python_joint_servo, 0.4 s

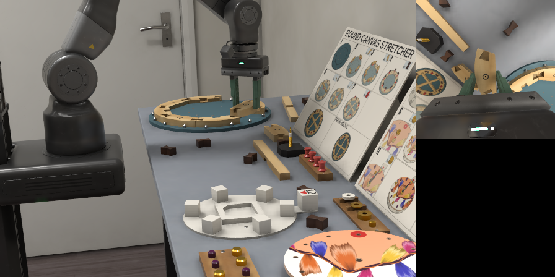R joints -11 32 99 -1 49 -43, 491 16 93, 0 -1 -100, -82 58 0, 45. Torso joints 487. Base. Camera 161 -1666 488, 13 95 -27, 99 -15 -5
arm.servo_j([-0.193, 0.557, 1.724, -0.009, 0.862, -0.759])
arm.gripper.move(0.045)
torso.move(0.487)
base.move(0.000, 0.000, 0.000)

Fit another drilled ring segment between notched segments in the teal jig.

arm.servo_j([-0.388, 0.621, 1.610, 0.003, 0.905, -0.473])
arm.gripper.move(0.035)
